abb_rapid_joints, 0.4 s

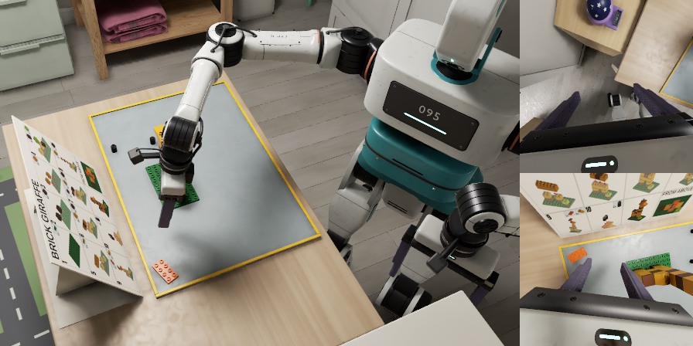R joints 95 54 -95 79 -98 86 74, 562 -410 125, 13 -15 -98, -75 -67 0, 70. L joints 112 36 -90 89 -72 104 -125, 475 180 285, 0 0 -100, 0 -100 0, 128. Torso joints 322. Base. Camera 1082 162 1193, -54 -33 -77, -58 81 6
T_ROB_R: MoveAbsJ [94.6,53.9,-94.8,78.9,-98.1,86.2,73.5], vmax, fine, tool0;
T_ROB_R: g_MoveTo 69.6;
T_ROB_L: MoveAbsJ [112.4,36.0,-89.7,88.7,-71.8,103.6,-124.9], vmax, fine, tool0;
T_ROB_L: g_MoveTo 128.0;
Set_torso [322.4];
Set_base [0.0,0.0,0.0];

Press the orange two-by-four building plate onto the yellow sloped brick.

T_ROB_R: MoveAbsJ [88.6,47.6,-94.9,74.3,-101.6,73.3,50.6], vmax, fine, tool0;
T_ROB_L: MoveAbsJ [112.4,36.0,-89.7,88.8,-71.8,103.5,-124.9], vmax, fine, tool0;
